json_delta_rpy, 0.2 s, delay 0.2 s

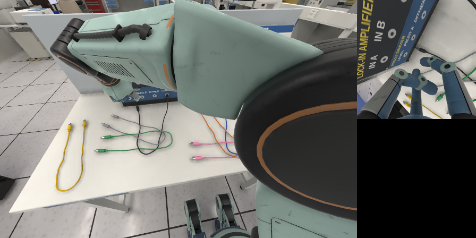R 507 337 976, 53 -2 -85, -85 5 -53, 26, tips 0 28 102, 15 8 146, -15 8 147. Base. Head -9 49. Camera 96 200 1276, 65 -10 -75, -15 -99 0

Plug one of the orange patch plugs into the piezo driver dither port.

{"base": {"forward": 0.0, "left": -22.4, "turn_left": 0.0}}
